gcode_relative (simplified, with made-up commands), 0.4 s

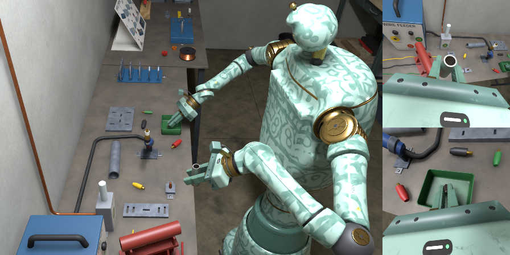R 442 -385 26, 74 19 -64, 25 -97 0, 8. L 473 228 311, 76 -32 -57, -39 -92 0, 24. Base. Camera 634 945 1067, -17 -77 -62, -98 17 5

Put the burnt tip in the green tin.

T1 G91 G1 X0.2 Y0.1 Z-0.5 A0.0 B0.0 C0.0 S22.2
T2 G91 G1 X0.0 Y0.0 Z0.0 A0.0 B0.0 C0.0 S14.3
